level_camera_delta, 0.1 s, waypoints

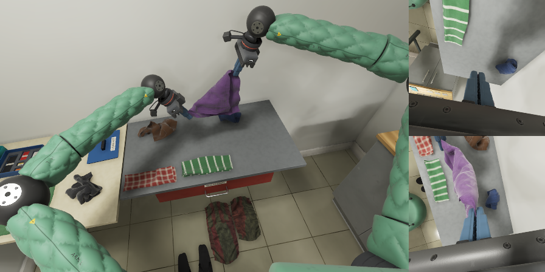R 90 467 732, -32 93 17, -14 -22 97, 2. L -114 625 664, 52 85 10, -19 0 98, 2. Base. Camera 1645, -6 75 65, 100 7 0

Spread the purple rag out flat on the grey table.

R483492495496503491498 L508526501501503494498 B500500500
